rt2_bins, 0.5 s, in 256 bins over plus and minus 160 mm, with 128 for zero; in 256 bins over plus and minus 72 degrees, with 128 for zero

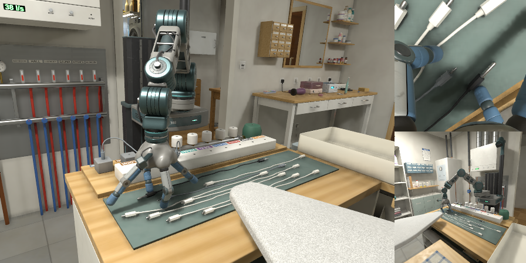R 555 -269 805, 0 0 -100, -100 0 0, 70, tips 0 -45 158, 124 0 138, 0 45 158, -124 0 138. Base. Camera 1155 -541 1180, -80 53 -28, 54 84 4

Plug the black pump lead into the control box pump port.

0 125 128 141 128 128 128 142 128 128 128 128 128 128 128 128 128 128 128 128 128 128 128
